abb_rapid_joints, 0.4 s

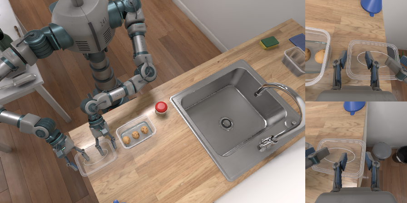R joints 94 75 -107 120 -133 39 60, 537 -319 45, 70 20 -68, 15 -98 -14, 52. L joints 65 -11 -74 81 16 -90 -98, 545 -189 45, 71 -9 -70, 1 -99 14, 52. Torso joints 362. Base. Camera 852 -152 991, -39 25 -89, 52 85 1
T_ROB_R: MoveAbsJ [93.8,75.3,-106.9,120.0,-132.6,38.8,60.4], vmax, fine, tool0;
T_ROB_R: g_MoveTo 51.5;
T_ROB_L: MoveAbsJ [65.4,-10.5,-74.4,80.9,15.8,-90.4,-98.3], vmax, fine, tool0;
T_ROB_L: g_MoveTo 51.8;
Set_torso [362.2];
Set_base [0.0,0.0,0.0];

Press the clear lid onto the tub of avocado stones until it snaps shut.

T_ROB_R: MoveAbsJ [99.3,76.6,-102.9,121.7,-121.0,43.8,53.2], vmax, fine, tool0;
T_ROB_R: g_MoveTo 49.9;
T_ROB_L: MoveAbsJ [70.1,-12.0,-70.2,82.5,19.4,-94.5,-100.3], vmax, fine, tool0;
T_ROB_L: g_MoveTo 50.3;
Set_base [0.0,-0.1,0.0];
